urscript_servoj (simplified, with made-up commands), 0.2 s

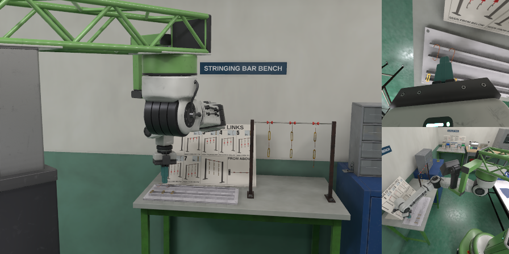R joints -20 83 -103 75 87 -76 -146, 727 489 868, -1 0 -100, 88 -48 -1, 0. Torso joints 428. Base. Camera -325 -743 1337, 69 71 -14, 71 -70 0
servoj([-0.3554, 1.4513, -1.7972, 1.3016, 1.5238, -1.3216, -2.5422])
rq_move(255)
set_torso([0.428])
set_base([0.000, 0.000, 0.0000])

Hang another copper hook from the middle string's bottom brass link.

servoj([-0.3697, 1.4401, -1.8045, 1.2744, 1.5094, -1.3135, -2.5583])
rq_move(254)
set_base([0.000, 0.000, 0.0001])
